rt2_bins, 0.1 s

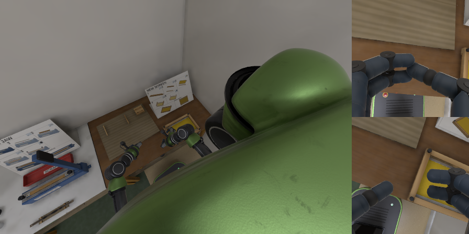R 334 -140 1018, 58 3 -82, 33 -92 20, 40, tips 0 -29 130, 12 28 130, -12 28 131. L 401 65 1021, 56 -14 -82, -4 -99 14, 0, tips 0 4 130, 12 -4 131, -12 -4 131. Base. Head -37 62. Camera 82 -38 1794, 38 -28 -88, -60 -80 0

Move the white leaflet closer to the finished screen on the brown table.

0 128 128 128 128 128 128 174 128 128 128 128 128 128 128 128 128 128 128 128 128 128 128 255 128 128 128 128 128 128 128 128 128 128 126 138 128 128
